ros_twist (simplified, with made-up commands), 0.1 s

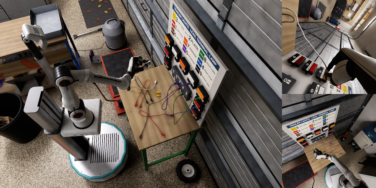R 588 338 348, 92 38 -13, -38 93 1, 0, tips 21 54 176, 23 82 179, 9 65 89, -15 62 79, -31 60 72. Base. Camera 557 -707 1564, -2 53 -85, 100 -5 -5

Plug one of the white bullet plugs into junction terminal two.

twist: {linear: {x: 0.035, y: -0.063, z: -0.209}, angular: {x: -0.12, y: 0.15, z: -0.08}}
gripper: {position: 0.000}
thumb: {thumb_x: 0.002, thumb_y: -0.025, thumb_z: 0.018}
index: {index_x: -0.003, index_y: 0.021, index_z: 0.012}
middle: {middle_x: 0.000, middle_y: 0.000, middle_z: 0.000}
ring: {ring_x: 0.000, ring_y: 0.000, ring_z: 0.000}
little: {little_x: 0.000, little_y: 0.000, little_z: 0.000}
cmd_vel: {linear: {x: 0.000, y: 0.000}, angular: {z: 0.00}}
